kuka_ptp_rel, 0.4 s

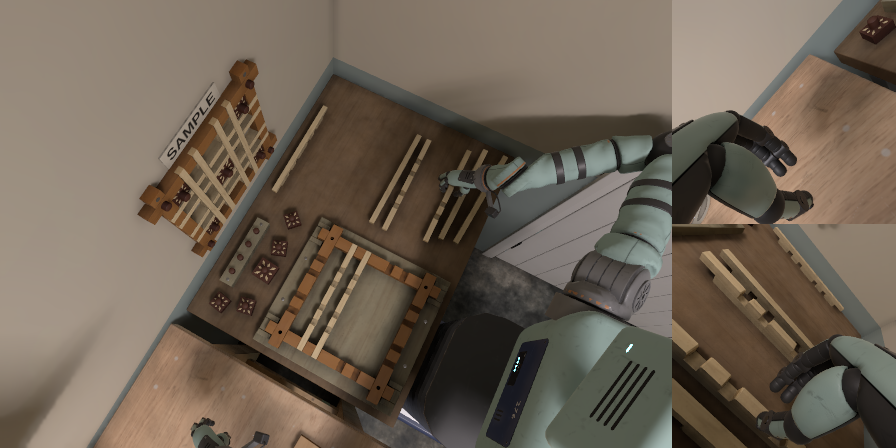R joints -36 89 10 131 51 -44 66, 327 -409 50, 0 0 -100, 100 0 0, 20, tips 13 23 105, 18 55 106, 3 55 105. L joints 36 65 -24 100 75 -80 55, 546 358 110, 0 0 -100, -100 0 0, 25, tips 12 -20 104, 18 -58 105, 4 -58 105. Torso joints 269. Base. Camera 410 89 1091, 13 -25 -96, -88 -48 0

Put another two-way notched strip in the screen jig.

R: PTP_REL {A1 5.35, A2 -2.12, A3 -6.85, A4 -1.31, A5 -2.83, A6 -0.26, A7 0.07}
R: GRIP(19.7)
L: PTP_REL {A1 0.04, A2 -0.05, A3 -0.02, A4 -0.11, A5 0.00, A6 0.02, A7 -0.07}
L: GRIP(25.0)
